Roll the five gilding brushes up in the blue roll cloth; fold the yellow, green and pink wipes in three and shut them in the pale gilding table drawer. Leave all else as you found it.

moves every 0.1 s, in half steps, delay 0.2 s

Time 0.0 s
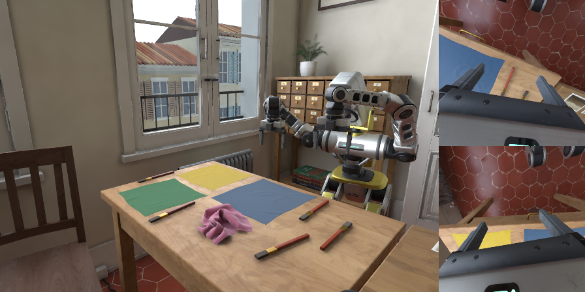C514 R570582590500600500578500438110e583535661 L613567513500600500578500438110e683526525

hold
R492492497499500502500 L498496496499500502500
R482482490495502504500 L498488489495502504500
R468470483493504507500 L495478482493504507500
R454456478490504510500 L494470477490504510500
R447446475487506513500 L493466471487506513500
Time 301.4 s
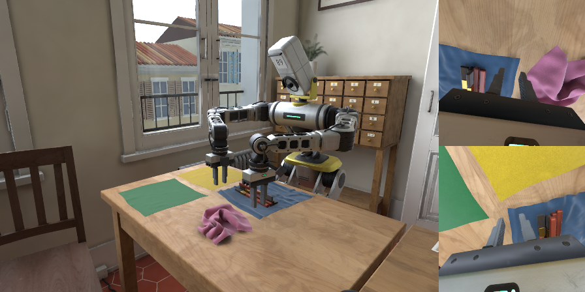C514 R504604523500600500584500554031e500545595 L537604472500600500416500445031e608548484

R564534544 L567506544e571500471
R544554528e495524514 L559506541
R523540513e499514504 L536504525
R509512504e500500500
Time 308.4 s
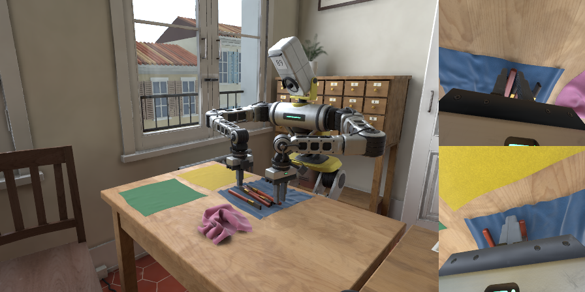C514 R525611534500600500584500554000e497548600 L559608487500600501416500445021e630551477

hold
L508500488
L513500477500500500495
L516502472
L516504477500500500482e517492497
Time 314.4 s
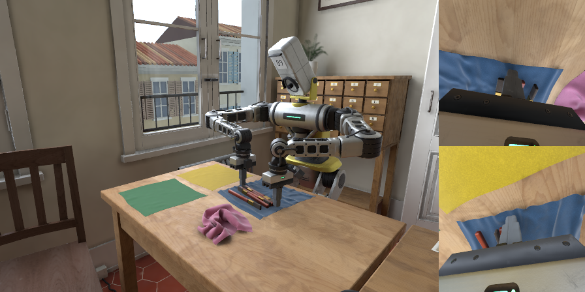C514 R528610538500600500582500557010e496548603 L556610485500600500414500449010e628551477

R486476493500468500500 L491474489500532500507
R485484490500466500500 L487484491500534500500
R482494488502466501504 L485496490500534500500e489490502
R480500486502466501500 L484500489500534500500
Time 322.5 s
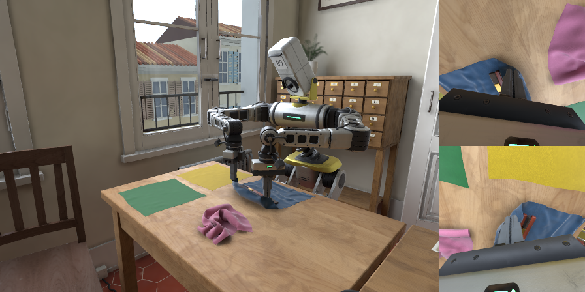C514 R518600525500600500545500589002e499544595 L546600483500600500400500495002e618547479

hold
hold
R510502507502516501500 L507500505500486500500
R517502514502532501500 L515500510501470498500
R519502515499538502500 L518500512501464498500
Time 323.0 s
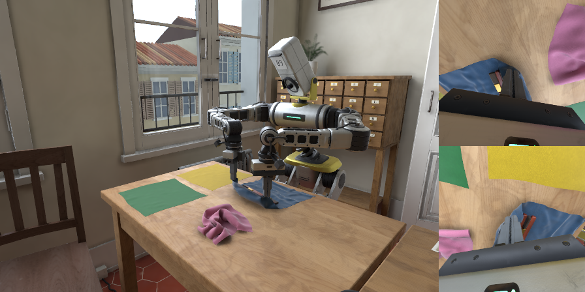C514 R518600525501600500546500589002e500545595 L546600483500600500400500493002e618547479

R518504512500538500500e498494503 L518502512500464500500
R519506511501534498500e499494502 L518506512500466500500
R519508511500532500500e498504503 L519510511500468500500e521500495
R518510512500532500500e498506503 L519512511500468500500e518498495
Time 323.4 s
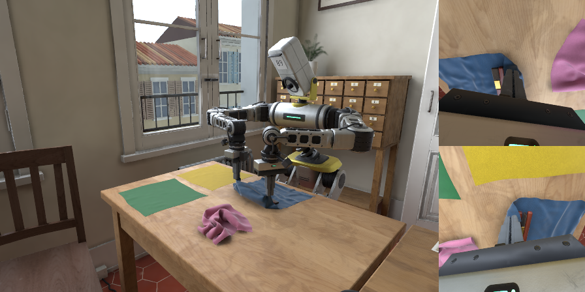C514 R522601528500600500569500572002e499544596 L550601486500600500406500467002e622548478

R516512511500530500500 L518510512500470500500
R516514511500518500500 L516514511501482498500
R515514510 L515516510
R513516509 L514516507
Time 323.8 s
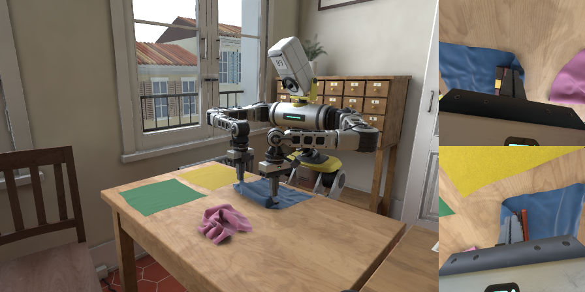C514 R526603531500600500584500555002e498545597 L554603488500600500415500447002e625548477

R512516508 L513514506
R508512506 L508512506
R508508503 L507508505
L503504502500498500500
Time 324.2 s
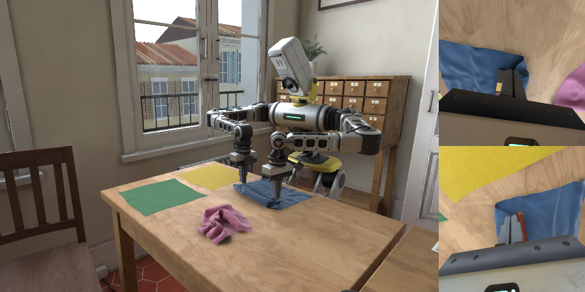C514 R529607533500600500584500554002e498547598 L557606490500600500416500446002e628550477

hold
hold
R500500500
R502500501 L503500502
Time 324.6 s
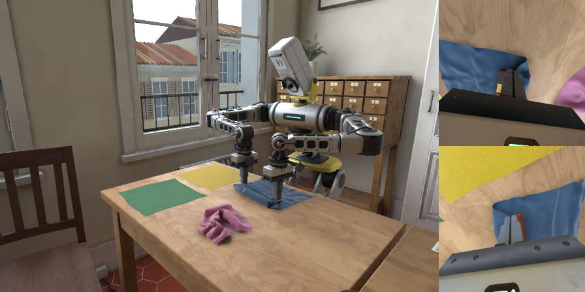C514 R530607533500600500584500554002e498547598 L557607490500600500416500446002e628550477

R507500505 L507500505
R510500507 L511502505
R510502507 L511502505
R508502506 L508502506
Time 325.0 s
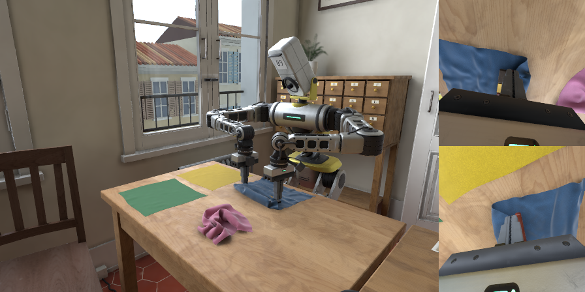C514 R531607534500600500584500554002e498548598 L558607491500600500416500446002e629550477

hold
hold
hold
R500500500500500500520 L500500500500500500520
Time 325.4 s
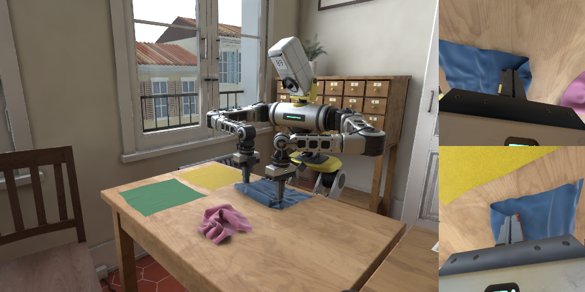C514 R532608535500600500584500554002e498548598 L559607492500600500416500446002e630550477

hold
hold
hold
hold
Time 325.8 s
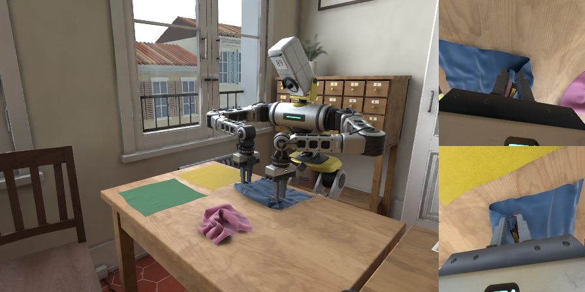C514 R532608535500600500584500554022e498548598 L560607492500600500416500446022e630550477

hold
R505472511500500500503 L510474500500500500503
R512448521500500500506 L526450501500500500506
R530456538 L548454511
R542478546 L560476519
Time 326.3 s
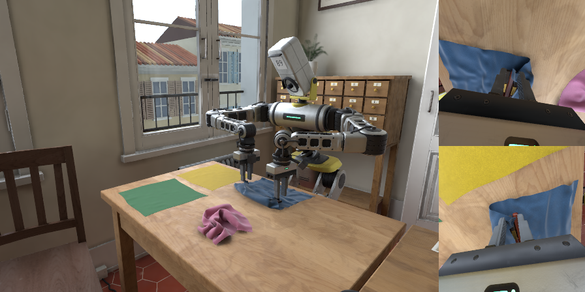C514 R533602537500600500584500554028e497545599 L562602492500600500416500446028e633548476

R529492532 L541492514
L514498505
R502500501
hold
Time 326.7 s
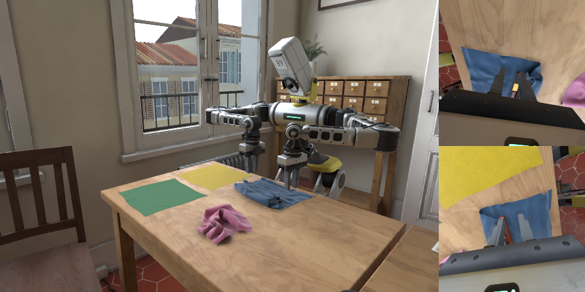C514 R539599543499600500584501554028e497544601 L571599495500600500416500446028e640547475

R498502499 L497504498500502500472
R486514493 L487526487
R474526489500500500496 L478550475
R469532488 L476562479
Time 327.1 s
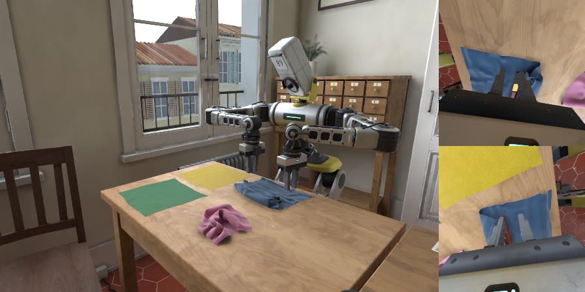C514 R538600543500600500584500554028e496545602 L569601493500600500416500446000e639548475

R469530488 L482562488e486518503
R480518494 L492540494
hold
R500500500
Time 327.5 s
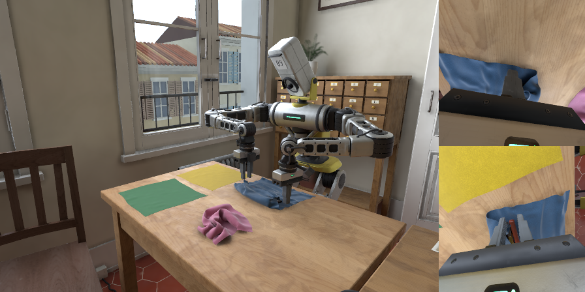C514 R532606540500600500584500554024e496548603 L566613490500600500416500446000e636552476

hold
L500500500
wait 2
L494500508
L490500518
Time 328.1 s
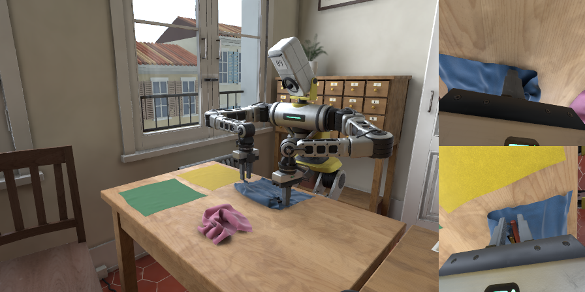C514 R532606540500600500584500554024e496548603 L566613490500600500416500446000e636552476

L488500521
L486500520
L485500521
L486500520
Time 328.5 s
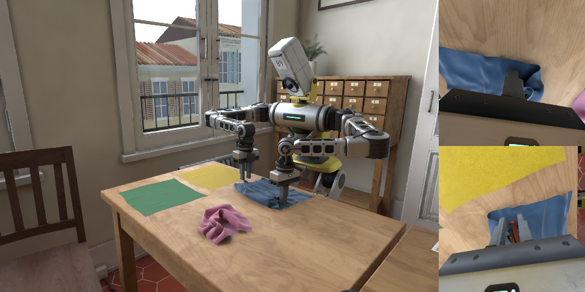C514 R532606540500600500584500554024e496548603 L563613494500600500416500446000e633553476

L488500518
L490500515
L492500512
L494500508
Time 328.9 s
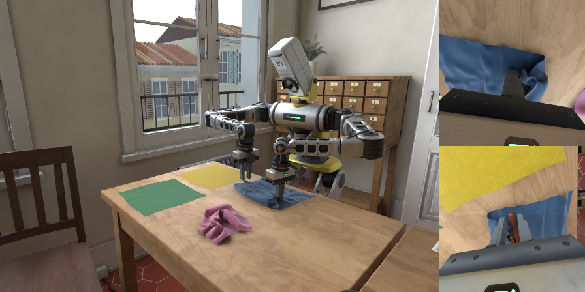C514 R532606540500600500584500554024e496548603 L560613498500600500416500446000e629553477

hold
hold
hold
L508464506500500500510
L510432514500500500526
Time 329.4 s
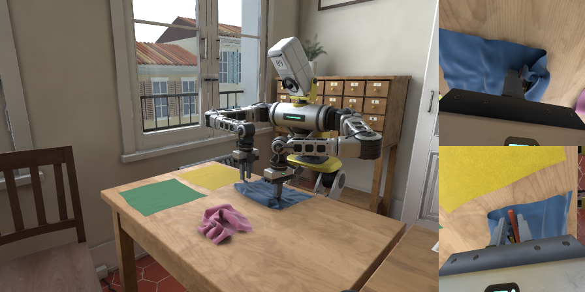C514 R532606540500600500584500554024e496548603 L560613499500600500416500446000e628553477

L486436531
L459458545
L467480533
hold
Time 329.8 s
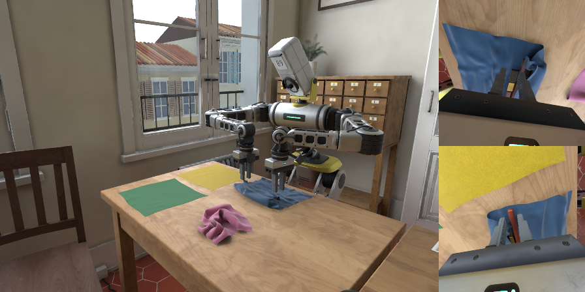C514 R532606540500600500584500554024e496548603 L558601504500600500416500446026e623548478

L500500500
hold
R500502500 L496500499
R499514502e501500498 L471506497
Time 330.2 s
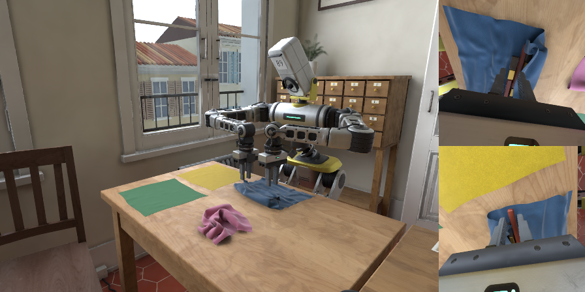C514 R532606540500600500584500554024e496548603 L555600507500600500416500446026e621548478

R499526502 L446514494
R497532501 L452534496
R499530502 L472548495
R501518503 L488534497
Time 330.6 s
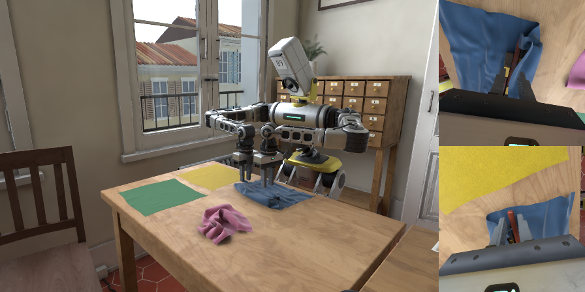C514 R532610541500600500584500554024e496549603 L547602506500600500416500446026e614550481

R500506500 L497512498
R500500500
hold
hold
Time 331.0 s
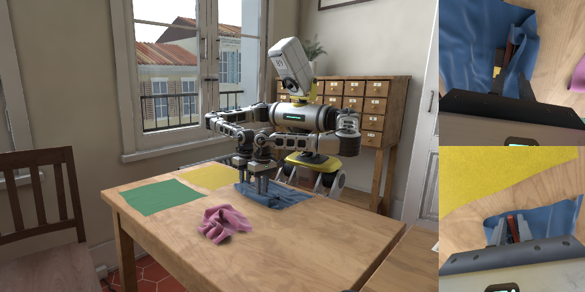C514 R532613541500600500584500554024e496550603 L545608506500600500416500446026e613552482

R500500500500500500490 L500500500500500500488
hold
hold
hold
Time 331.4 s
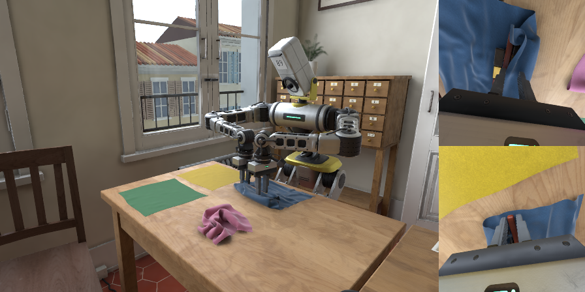C514 R532613541500600500584500554014e496551603 L545608506500600500416500446014e613552482

R500500500500500500493 L499500502500500500486
R500500500500500500493
R500500500500500500493
hold
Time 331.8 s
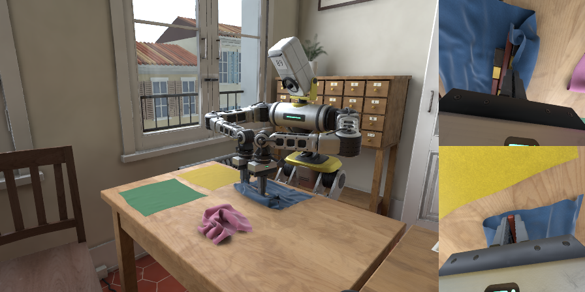C514 R532613541500600500584500554014e496551603 L545608506500600500416500446002e613552482

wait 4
R507486500 L497490498
R514472497 L492480497e494486501
R517472490 L489476498e492480502
R515480481 L489478498
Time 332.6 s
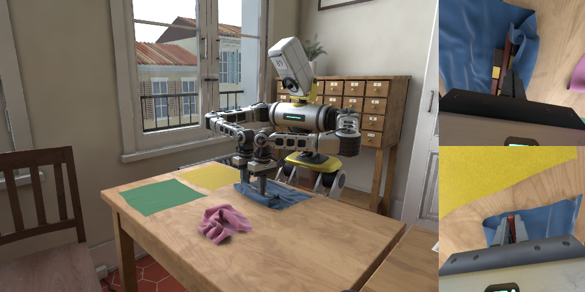C514 R533611541500600500584500554014e496549602 L544606505500600500416500446002e612551482

R515488471 L486480495
R514494469 L486480495
R509500480 L492488497
hold
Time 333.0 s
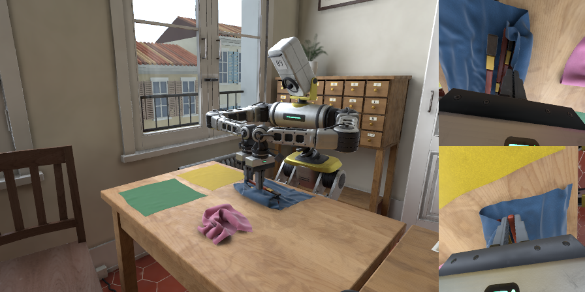C514 R537607536500600500584500554014e499548596 L542602505500600500416500446002e610548483

R500500500
hold
hold
R495500497 L498500499
R492500494500502500500
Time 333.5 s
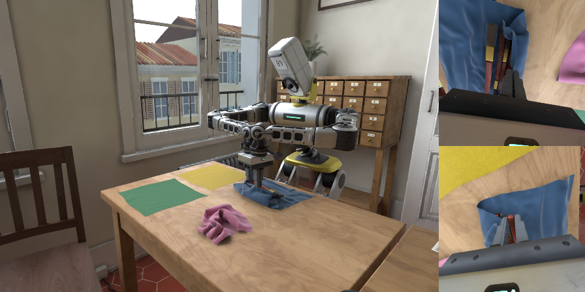C514 R537607535500600500584500554014e499548596 L541601504500600500416500446002e610548483

R488500492 L498500499
R484502491500502500500 L498498499
R482502490 L498498499
R484500489500502500500 L498500499
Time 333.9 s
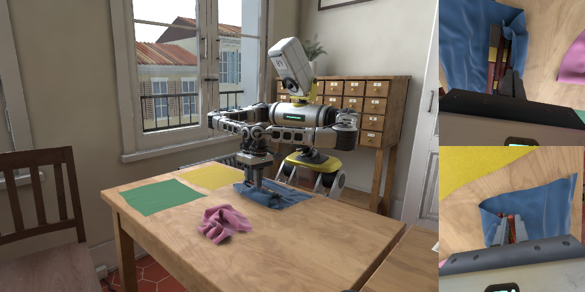C514 R535607533500600500584500554014e499548595 L541601504500600500416500446002e610547483

R485500490 L498500499
R487502491500502500500 L498500499
R490504493 L498498499
R495506497
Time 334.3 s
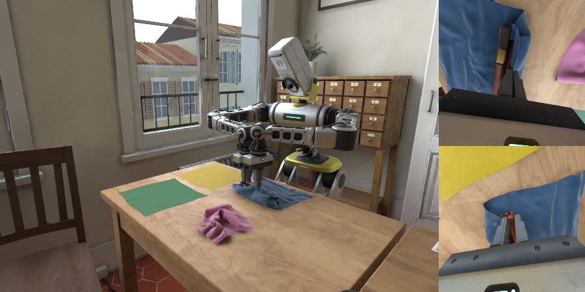C514 R532607531500600501585500552014e500549595 L540600504500600500416500446002e609547483

hold
hold
hold
hold
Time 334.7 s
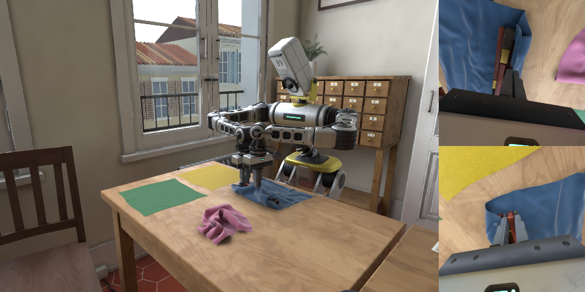C514 R531608530500600500585500552014e500549595 L540600504500600500416500446002e609547483

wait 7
R500502500500500500510
R500502500500500500509
hold
hold
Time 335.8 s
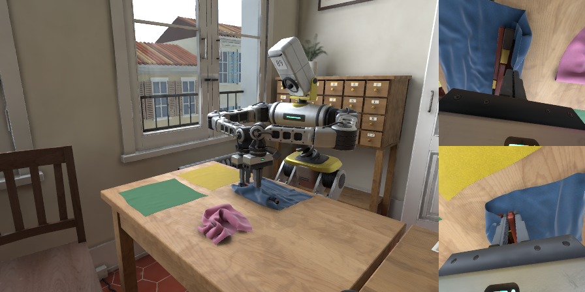C514 R531608530500600500586500552024e500549595 L540600504500600500416500446002e609547483

hold
hold
R497474501500496500503
R492452497500494500517e498468499
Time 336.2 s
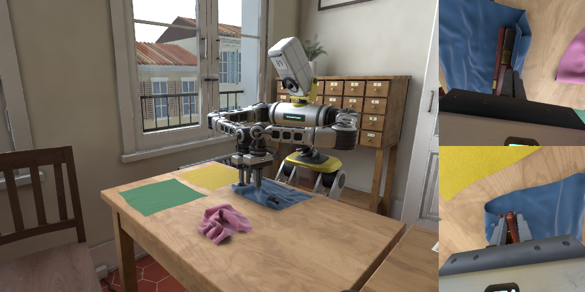C514 R531608530500600500586500552023e500549595 L540600504500600500416500446002e609547483

R479460485
R467480475
R476492481
R492496494
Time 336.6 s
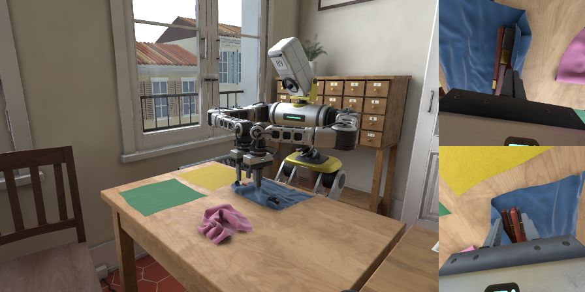C514 R527601528500600500584500554040e500544594 L540600504500600500416500446002e609547483

hold
R498500499
hold
hold
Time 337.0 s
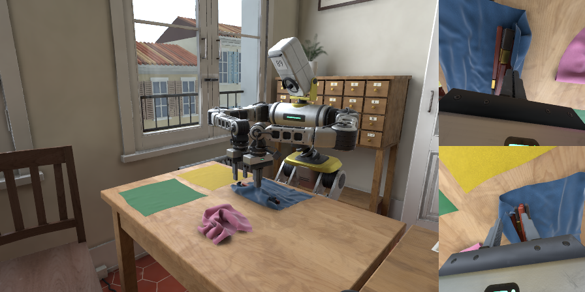C514 R525600527500600500584500554040e500544594 L540600504500600500416500446002e609547483

hold
R494532498500500500488
R488556497
R489542498
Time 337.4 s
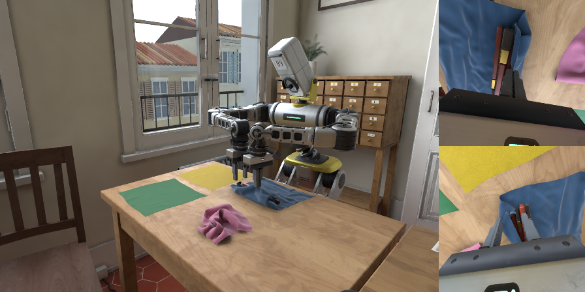C514 R525601526500600500584500554040e500546594 L540600504500600500416500446002e609547483

hold
R500502500
hold
hold
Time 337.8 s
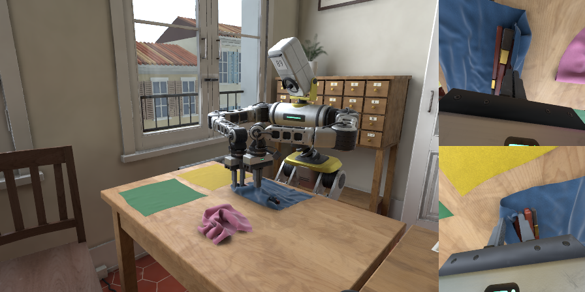C514 R523608526500600500584500554028e500548594 L540600504500600500416500446002e609547483

hold
R500498500500500500490
R500498500500500500490
R500500500500500500492
hold
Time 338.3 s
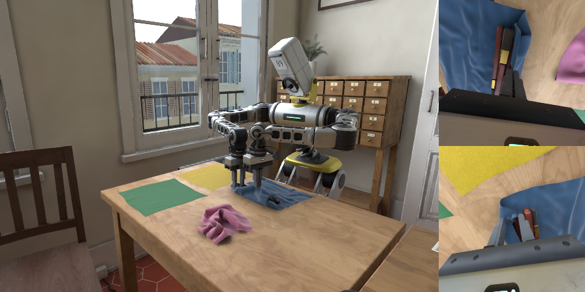C514 R523608526500600500584500554018e500548594 L540600504500600500416500446002e609547483

hold
hold
R500500500500500500494
R500500500500500500494
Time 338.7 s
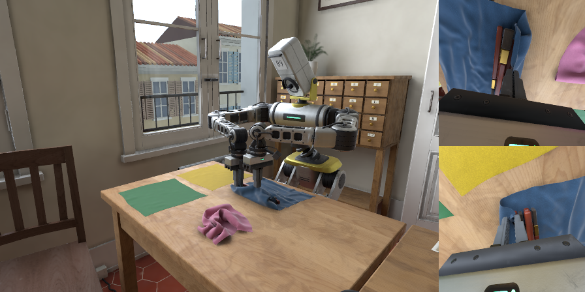C514 R523608526500600500584500554012e500548594 L540600504500600500416500446002e609547483

R500500500500500500495
hold
hold
hold
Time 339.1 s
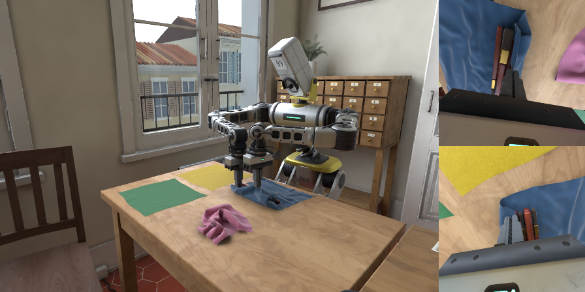C514 R523608526500600500584500554002e500548594 L540600504500600500416500446002e609547483

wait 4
R502494501 L503500502
R501488503 L508498503
R502480504 L512498503
R504478505 L514500505
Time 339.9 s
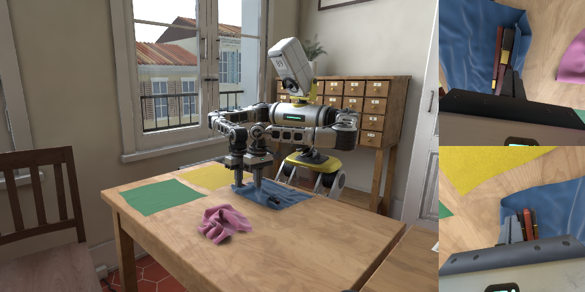C514 R523607526500600500584500554002e500548594 L541600504500600500416500446002e610547483

R509480508 L514502505
R513486509 L514502505
R518490510 L514504507
R521494512 L514506507
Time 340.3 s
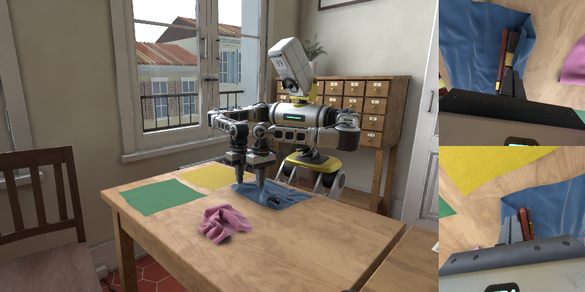C514 R525603528500600500584500554002e500546595 L544600505500600500416500446002e612548482

R521500515 L513506506
R520504514 L511508505
R516504511 L509508504
R512504508 L506504502
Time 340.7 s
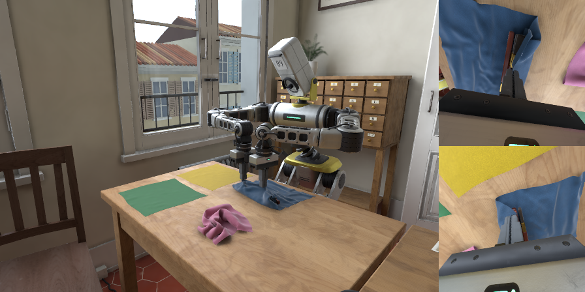C514 R530602531500600500584500554002e499546596 L547602507500600500416500446002e614549481

R505502503 L503502499
hold
hold
hold
R503504502e500494500 L504504501
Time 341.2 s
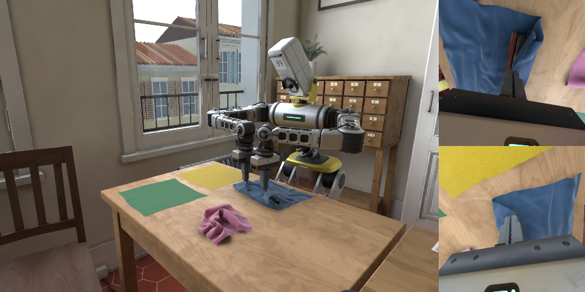C514 R531603532500600500584500554002e499546596 L548602507500600500416500446002e615549481

R507508505 L506508502
R508510506 L506510502
R505510506 L507510500
L504506501
hold
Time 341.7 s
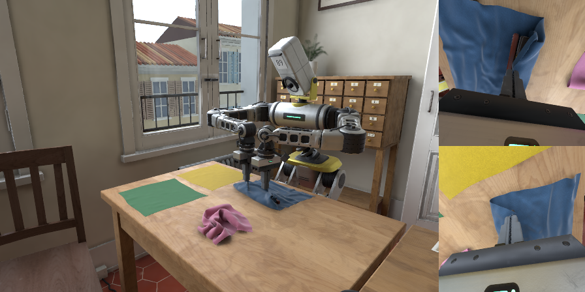C514 R533605532500600500584500554002e499546596 L549604507500600500416500446002e616550480

hold
R501500503
hold
R499500502500500500510 L503500499500498500510
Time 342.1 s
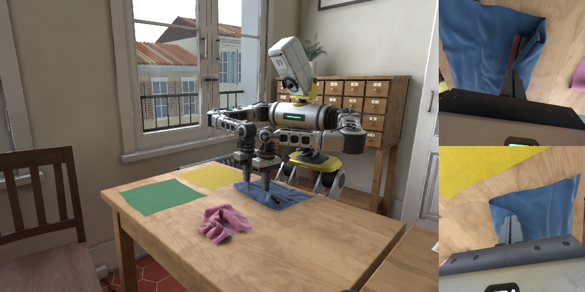C514 R533605533500600500584500554002e499546596 L549604507500600500416500446002e616550480

R502502504 L504500501
R507502505502500501516 L508502503500500500516
R511502505 L510504507
R513504506 L512504508
